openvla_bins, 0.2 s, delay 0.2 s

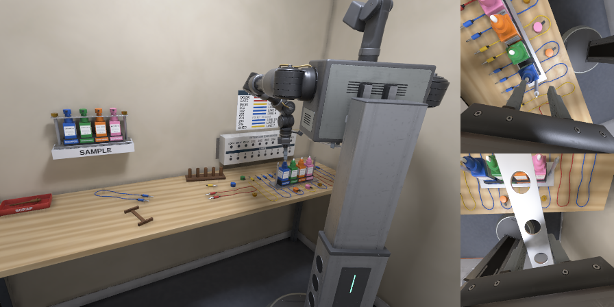R 587 -46 1386, -5 94 32, 78 -17 61, 43. L 325 15 1458, 6 95 31, -20 32 -93, 43. Base. Camera 1477, 5 -94 -33

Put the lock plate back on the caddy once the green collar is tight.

110 134 143 130 94 115 77 100 134 107 131 95 106 100 128 128 128
